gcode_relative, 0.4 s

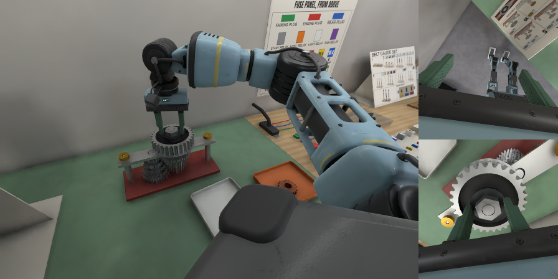R 535 -400 179, 0 -1 -100, 78 63 0, 50. L 425 261 398, 0 0 -100, 0 -100 0, 110. Base. Head -54 36. Camera 153 -71 496, 48 -65 -58, -81 -59 0

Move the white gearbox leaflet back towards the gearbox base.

T1 G91 G1 X0.0 Y0.0 Z4.5
